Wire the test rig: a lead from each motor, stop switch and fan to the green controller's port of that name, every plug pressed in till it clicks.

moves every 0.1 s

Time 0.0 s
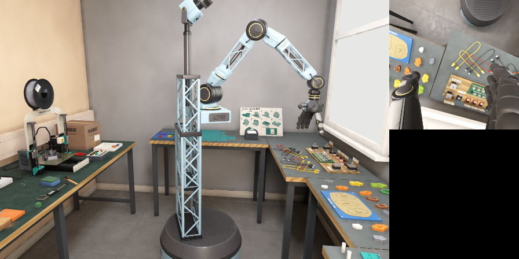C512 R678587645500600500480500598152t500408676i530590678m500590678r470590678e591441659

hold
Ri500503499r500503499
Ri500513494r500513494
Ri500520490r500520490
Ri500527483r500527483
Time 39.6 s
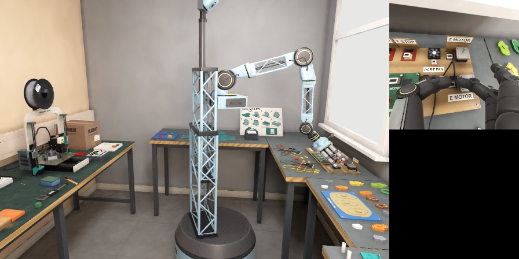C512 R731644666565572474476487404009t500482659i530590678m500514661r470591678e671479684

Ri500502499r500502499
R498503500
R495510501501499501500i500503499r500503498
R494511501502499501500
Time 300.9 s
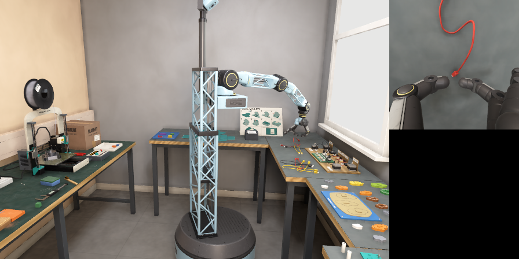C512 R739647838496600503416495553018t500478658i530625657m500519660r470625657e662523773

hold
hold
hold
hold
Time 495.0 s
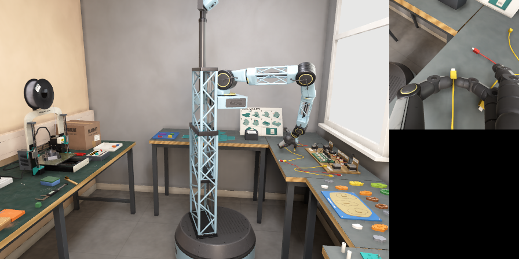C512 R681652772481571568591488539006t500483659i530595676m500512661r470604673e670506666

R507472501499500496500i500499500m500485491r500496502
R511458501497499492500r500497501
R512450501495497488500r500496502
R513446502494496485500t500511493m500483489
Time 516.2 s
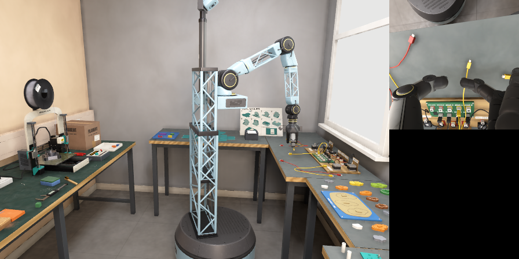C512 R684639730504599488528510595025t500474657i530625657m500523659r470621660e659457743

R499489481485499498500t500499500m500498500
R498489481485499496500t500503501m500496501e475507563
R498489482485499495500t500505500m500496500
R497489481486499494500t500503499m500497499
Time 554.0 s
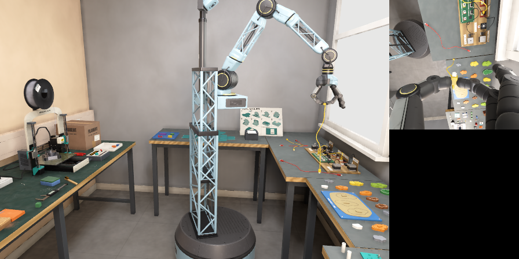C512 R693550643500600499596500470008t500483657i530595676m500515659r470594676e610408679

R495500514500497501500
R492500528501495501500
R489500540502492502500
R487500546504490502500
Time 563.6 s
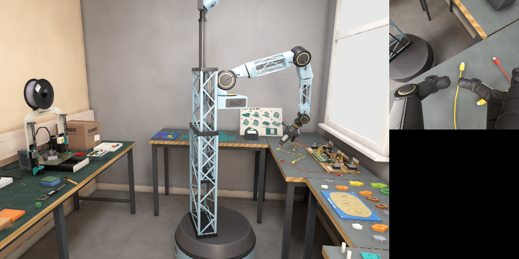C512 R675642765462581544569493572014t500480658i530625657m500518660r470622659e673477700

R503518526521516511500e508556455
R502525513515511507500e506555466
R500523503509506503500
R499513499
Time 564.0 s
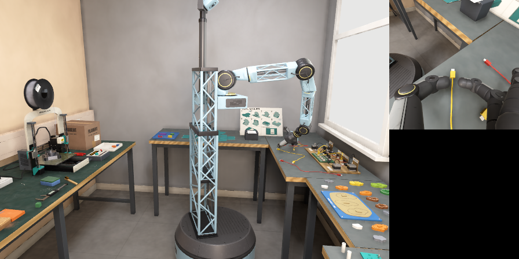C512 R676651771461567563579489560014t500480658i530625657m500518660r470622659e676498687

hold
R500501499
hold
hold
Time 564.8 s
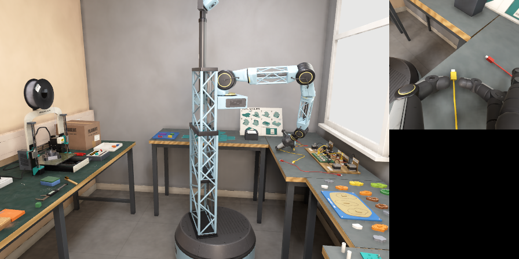C512 R674657774467567567584488553014t500480658i530625657m500518660r470622659e675505682

R498508503
R500503501r500502498
Rr500502498
Rt500499500
Rr500503497
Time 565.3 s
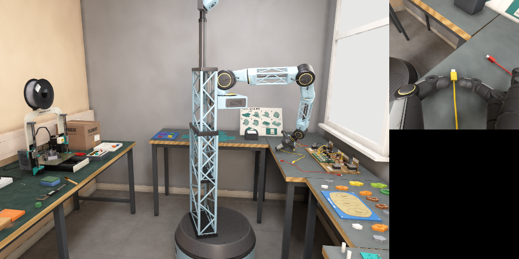C512 R674658774468567567584487553014t500480657i530625657m500518660r470623659e675507681

R500502500
Rt500501500m500499500
R500502500t500504500m500496500r500502498
hold
Rt500504500m500495500
Rt500503501m500495501
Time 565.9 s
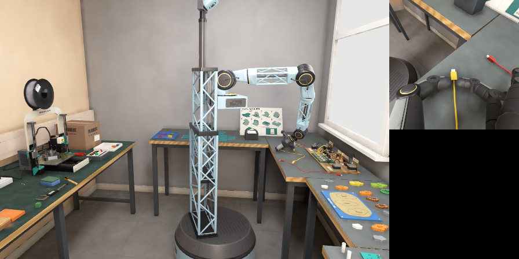C512 R674658774468567567584487553007t500484657i530625657m500514660r470623659e675507681

Rt500498501m500499500
Rt500505497i500497503m500489493r500500499
Rt500511492i500493506m500479485r500497503
Rt500517489i500493506m500473479r500493506
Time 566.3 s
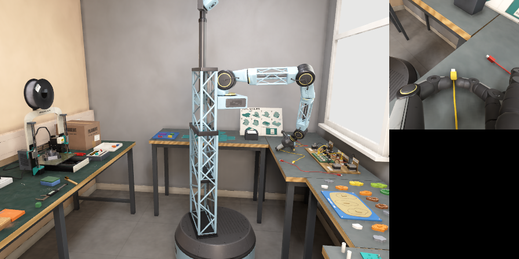C512 R674658774469567567584487553006t500483658i530622659m500513660r470622660e675507681

R499502500499500501500i500492506m500473480r500491507
Rt500518489i500492506m500471480r500490508
R499499500i500492506
R499495500i500492505
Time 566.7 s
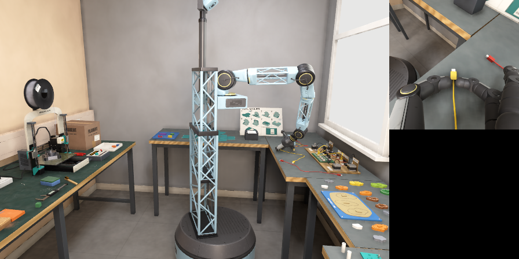C512 R674658774469568567584486553006t500483658i530612667m500513660r470619662e675507681

R498488500t500519487i500492505r500490508
R498484500i500492505m500473480r500492506
R500488500t500518487i500492505m500475482r500495503
Rt500515490i500492504m500479487r500497502
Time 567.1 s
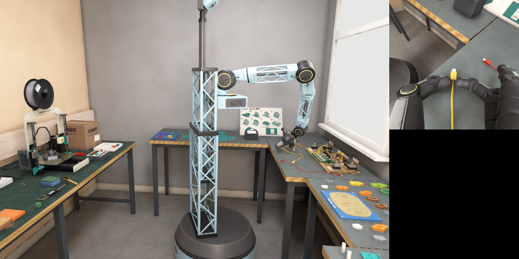C512 R674652774468568567584487553006t500483659i530602673m500512660r470608670e675502681

Rt500512492i500493503m500484491r500496502
Rt500510494m500487493r500496502
R501498499t500510493i500497501r500498501
R505490492499500498500i500497501r500497502
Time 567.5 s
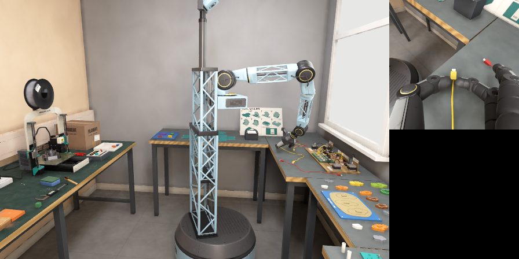C512 R674652774468567567584488553006t500483659i530595676m500512660r470604673e675501681

R511481484497499495500
R514472478493497490500
R517468475489496485500i500501500r500501499
R517467475487495482500t500512492i500501499m500484489
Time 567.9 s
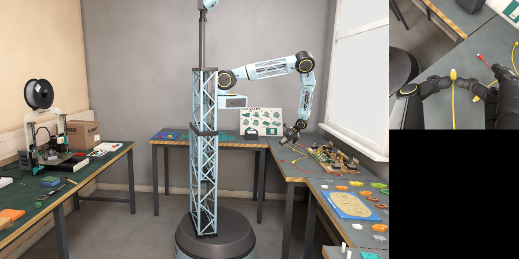C512 R680642765476577559580481557006t500483659i530593677m500512661r470602674e671484680

R516467475486494481500t500514491m500481488r500501499
R516469475484493480500t500516489m500478485r500498501e481440521
R517470474483493479500t500518488i500501500m500475483r500497501
R519471473482492478500t500519486m500473480r500497501
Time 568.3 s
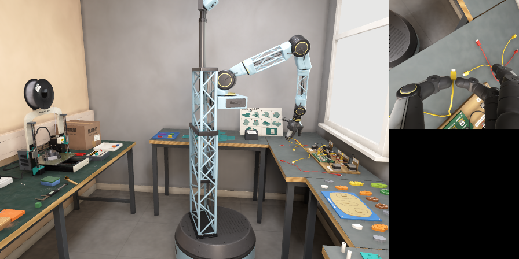C512 R688629754498592539567472569006t500483659i530594676m500512661r470601674e663459688

R523474471480490477500r500497501
R528480469479489476500r500496502
R532488466479489476500r500496502
R535497464479489476500
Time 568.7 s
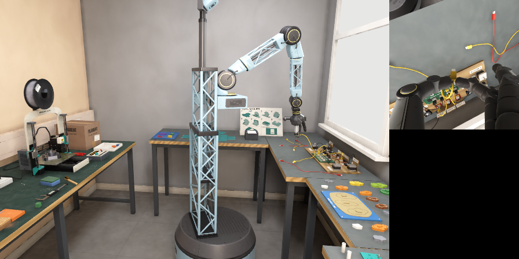C512 R700620740526595515546474585006t500483659i530595676m500512661r470596676e656443709

R538505465479490477500e505511556
R537513467479490479500e512525550
R537518468481491481500e517535541
R536523468483492483500e521543533
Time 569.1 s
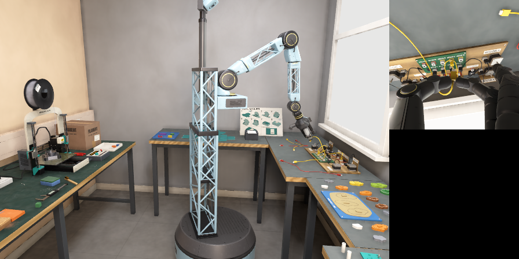C512 R716624725553585497526488596006t500483659i530595676m500512661r470595676e660451726

R533530471485493486500e523550525
R528536476488494488500e523556518
R517537484492497492500e519550512
R507533493e513538508
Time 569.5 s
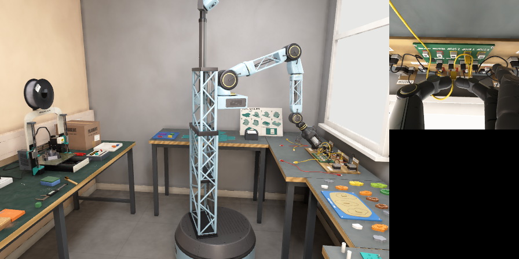C512 R729638715567574489516500599006t500483659i530595676m500512661r470595676e669472733

R501521499e507523505
R499510500t500519487m500474482r500499500e503510502
Rt500518489i500499500r500498500e501503500
Rt500515491i500496501m500479486r500496501
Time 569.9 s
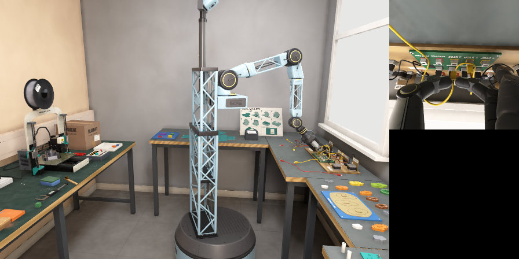C512 R729643715568573488517501599006t500483659i530594676m500513661r470594677e671478734

Rt500511494i500495502m500484491r500496502
R500500500500499500500i500499501r500499501
Ri500501500m500485491r500501500
hold
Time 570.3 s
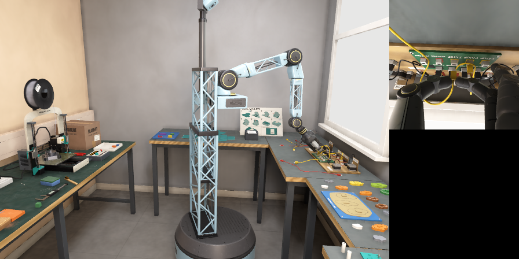C512 R729643715568573488516501599006t500483659i530592678m500512661r470592678e671478733

Ri500502499r500502499
hold
hold
hold
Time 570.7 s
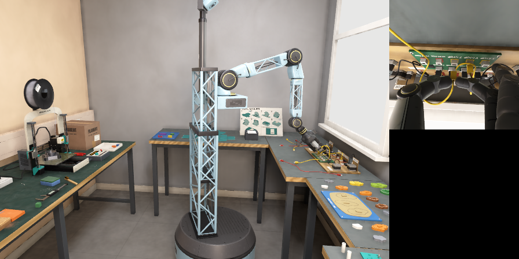C512 R729643715568573489516501599006t500483659i530593677m500512661r470593677e671478733

hold
hold
hold
hold
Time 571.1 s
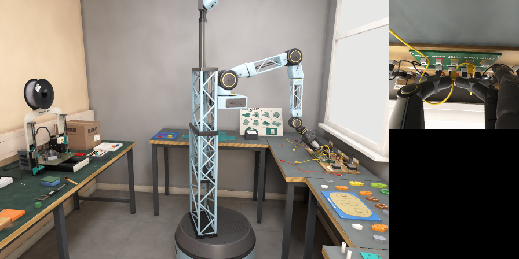C512 R729643715568573488516501599006t500483659i530594677m500512661r470593677e671478733

hold
hold
R499504500501499500500
R498507500502498499500
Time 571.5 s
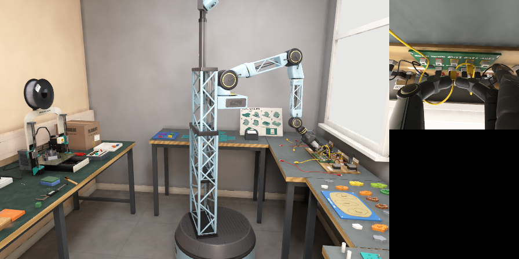C512 R729644715568573489515501599006t500483659i530594677m500512661r470593677e671478733

R498505499502499499500
Rt500512493i500501500m500483490r500501499
R500500500t500511493m500484491r500501500
hold
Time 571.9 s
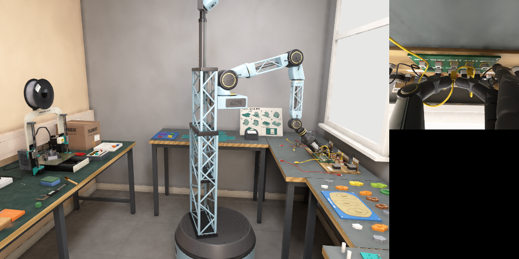C512 R728645715568572491514499599006t500483659i530595677m500512661r470594676e672479730

hold
hold
hold
hold
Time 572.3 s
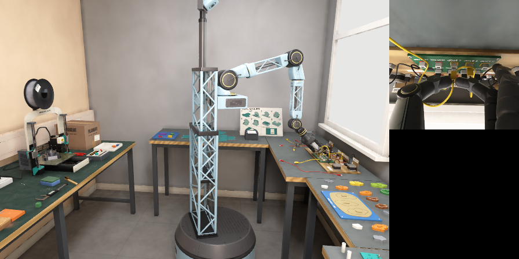C512 R728645715568572491514499599006t500483659i530595677m500512661r470595677e672479730

R501501500500499500500
R500503500500498500500
R500504499
R500504499
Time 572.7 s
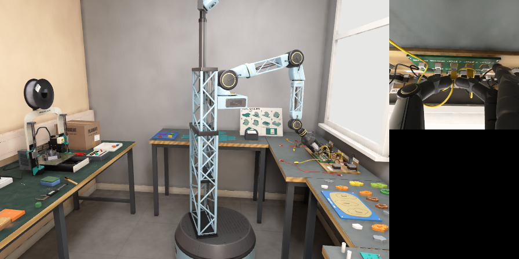C512 R728646715569572492513498599006t500483659i530595677m500512661r470595677e672480730

R500503500t500512493m500483490
Rt500514492m500480488
Rt500515490m500478485
Rt500517489m500475484
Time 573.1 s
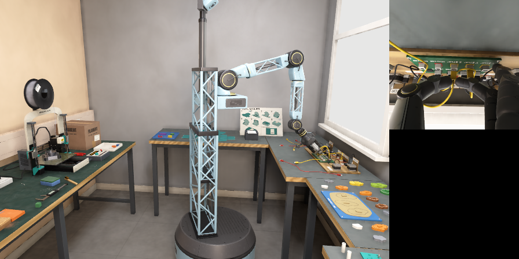C512 R728646715569572492513498599006t500483659i530595677m500513661r470595677e673481730

Rt500519487m500473481
Rt500520486m500470479
hold
hold
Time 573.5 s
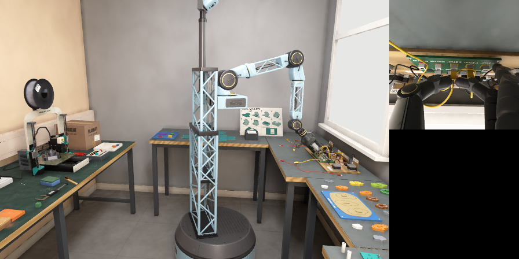C512 R728646715569572492513498599006t500483659i530595677m500512661r470595677e673481730

Rt500521486
R500504500
R500505501
R500505501
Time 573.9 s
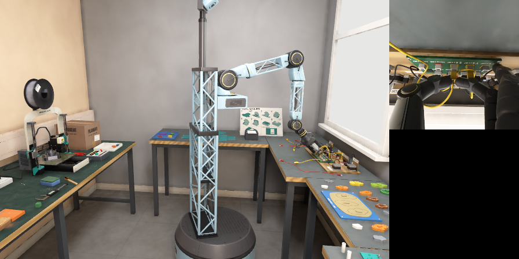C512 R728647715569572492513498599006t500483660i530595677m500512661r470595677e673481730

hold
hold
R500501500t500518488i500499500m500474483r500499500
R501499500t500516489m500477485
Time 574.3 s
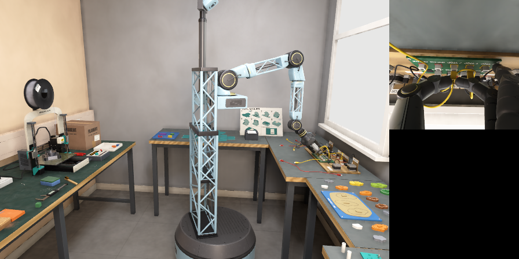C512 R728647715569572492513499599005t500483660i530594677m500512661r470594677e673481730

Rt500512492i500507496m500483489r500507496
Rt500504496i500519490m500494496r500519490
R500499500t500499498i500520488m500503499r500523487
Rt500498498i500516489m500504499
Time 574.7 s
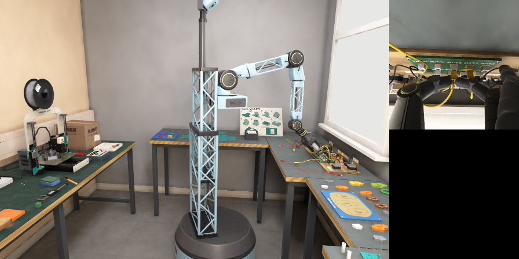C512 R728647715569572492513499599006t500483659i530610669m500513660r470611668e673481730

Ri500515488m500504500r500512491
Ri500510492m500504500
Rm500501500r500505495
R500499500500499500500i500503498r500505496
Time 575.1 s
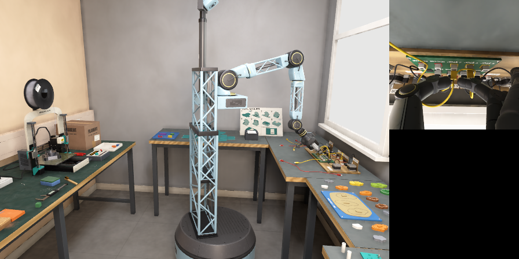C512 R728646715569572492513499599012t500482657i530623658m500517660r470621661e672481730

R500496499500495501500r500505496
R501492499500490501500
R502493498500483500500r500503497
R503496498500477499500r500501499
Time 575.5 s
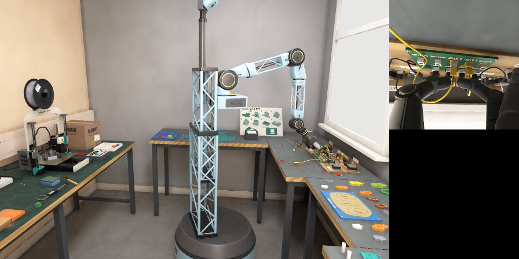C512 R729644715569573502498499600011t500482657i530625657m500516660r470625657e673478724

R503499498500477498500
R503500499500481497500t500501500m500499500
R502500500500489498500t500504500m500496500
Rt500505500m500495500
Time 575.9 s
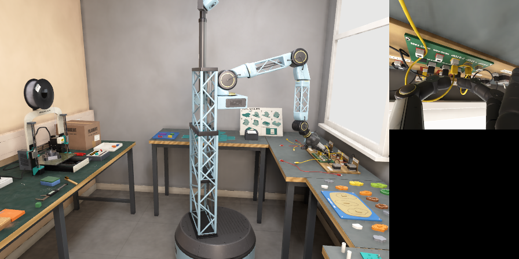C512 R730644715568571520472500596009t500483657i530625657m500515660r470625657e674479713

Rm500495500
Rt500504500m500495500
Rt500503500m500495500
R500500500500499500500t500504500m500495500
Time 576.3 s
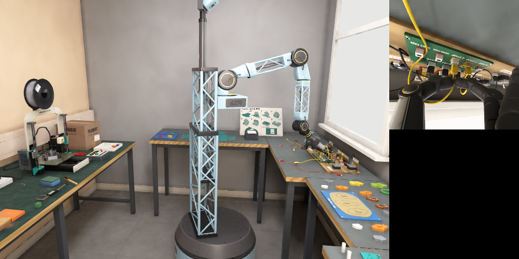C512 R730643715568571520472500596000t500487658i530625657m500510660r470625657e674479713

Rt500504500m500495500
Rt500504500m500494499
Rt500501499i500499501m500496498r500499501
Rt500504497i500496503m500493495r500495505
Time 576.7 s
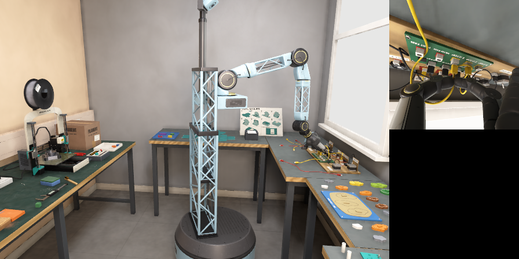C512 R730643715568571521471500596000t500488659i530625657m500508662r470625657e674479712

Ri500491507m500492495r500493506
Rr500492507
R500502501i500492506r500490507
R501504501i500492506r500493505
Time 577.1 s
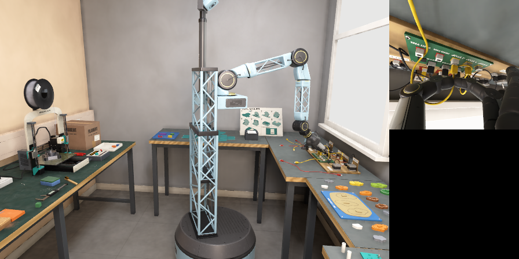C512 R730644715568571521471500596000t500488658i530616664m500508661r470614666e674479712

R501505500i500492505r500494504
R500506500i500492505r500492505
R499507500i500492505
R499508500i500492505r500495503
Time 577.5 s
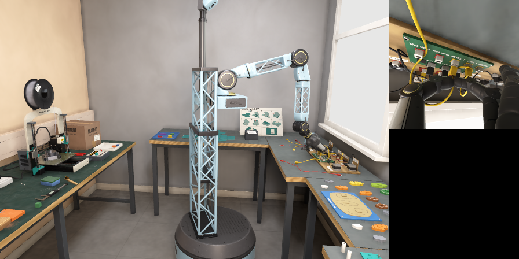C512 R730645715568571521471500596000t500488657i530606671m500508660r470605672e674481713

R499508501i500492504r500496502
R499509501i500493503
R499510501i500495502r500497501e502508496
R499511500i500496502r500497501
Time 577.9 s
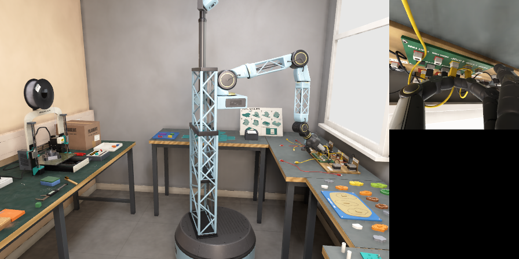C512 R730646715568570521471500596000t500488657i530597675m500508660r470601674e674482712

R499511499r500496502
R500511498r500495502
R500512498
hold
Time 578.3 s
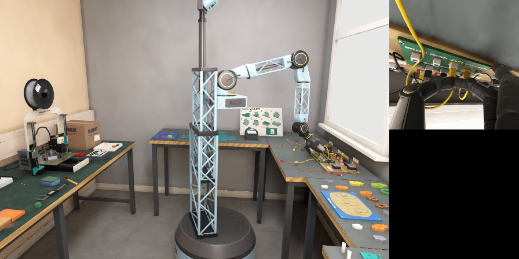C512 R730647716568570521470500596000t500489656i530594677m500509659r470595676e675483712

hold
R500503499i500502499m500493498r500502499
R500496499t500499501i500512494m500498500r500512494
R496487495t500495502i500521488m500504501r500520488
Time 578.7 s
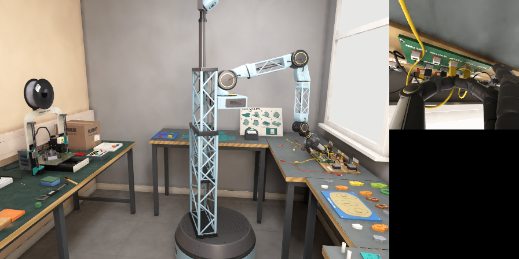C512 R730645716567571521471500596000t500489657i530598675m500509659r470598675e674481713

R490479489t500493501i500518489m500507501r500525484
R487472475499502501500t500494500i500516489m500507500r500519487
R483472464497504504500t500499500i500513490m500502500r500511491
R470481468492508510500t500498500m500502500
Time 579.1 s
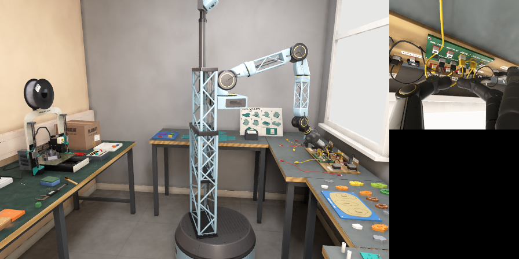C512 R725635706566573517474501596010t500482658i530621661m500515660r470623659e670470709

R454492479488513516500t500495500m500505500r500503497
R446500489488516521500r500503497e486474545
R445504489491517524500
R445509485497516527500
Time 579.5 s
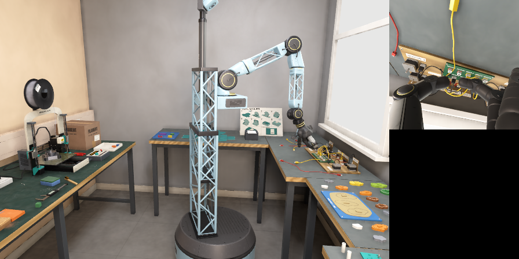C512 R703634698545589493492512599018t500478658i530625657m500520660r470621660e665458722

R447513486502515527500
R457517489506512523500r500503497
R467520491507509519500
R474522492508507516500
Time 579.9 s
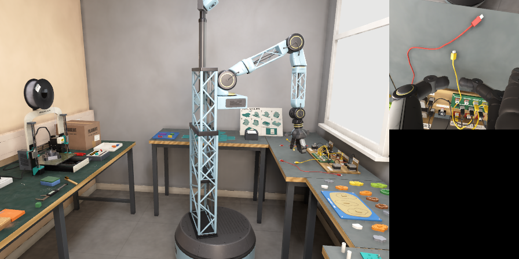C512 R684641692513599494506506600019t500478657i530625657m500520660r470620661e665457707

R483524495506505511500r500503497
R492525497505503507500
R497517500r500503497
R499506500r500503497
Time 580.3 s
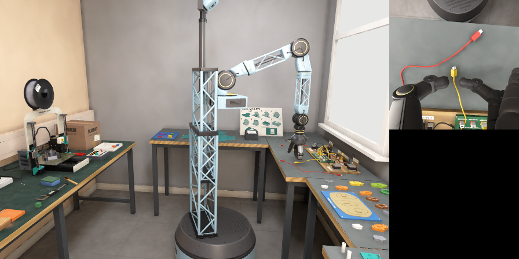C512 R679650691501600500511500599020t500477658i530625657m500520660r470618663e667465693

Rr500507494
Rr500507494
R500502500r500507493
R500511500500500501500r500503497
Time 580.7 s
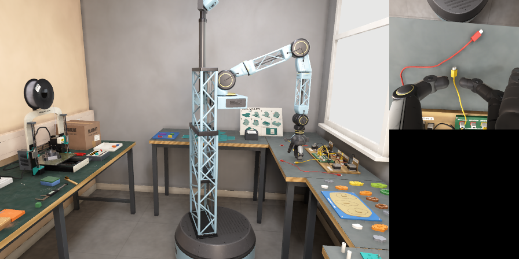C512 R679651691501600500511500599020t500477658i530625657m500520660r470623658e667466692

R500520501
R500523501500499501500
R500518500
R499509499
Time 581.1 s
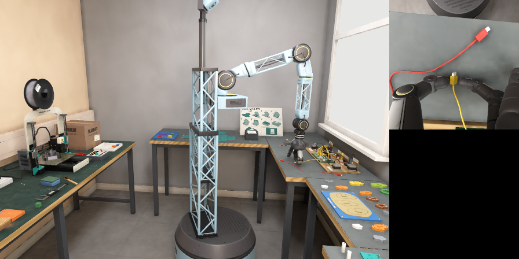C512 R679659691499600500510500600020t500477658i530625657m500520660r470625656e670474692

hold
R500500500
Rt500502500m500498500
Rt500505500m500495500
hold
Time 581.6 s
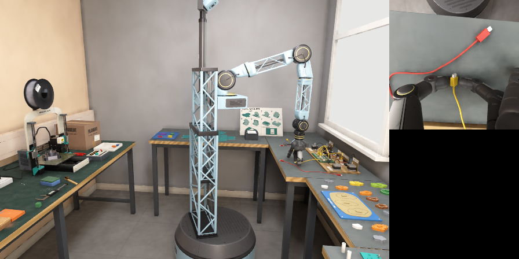C512 R679660691499600500510500600016t500479658i530625657m500518660r470625656e671474693

Rt500504500m500495500
Rt500499500m500498499r500499501
Rt500502498i500497502m500494496r500495505
Rt500504497i500493506m500489494r500493506
